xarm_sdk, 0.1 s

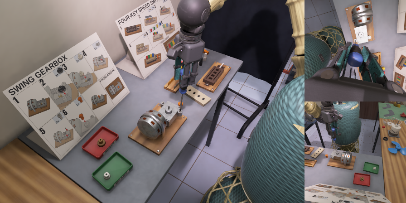R 462 79 247, 0 0 -100, 88 -48 0, 31. Camera 190 639 761, 41 -56 -72, -81 -59 0
arm.set_servo_cartesian([462.4, 78.7, 246.7, -180.0, -0.2, 61.4])
arm.set_gripper_position(236)

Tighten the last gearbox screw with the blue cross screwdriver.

arm.set_servo_cartesian([461.2, 80.0, 244.5, -179.9, 0.2, 33.6])
arm.set_gripper_position(0)
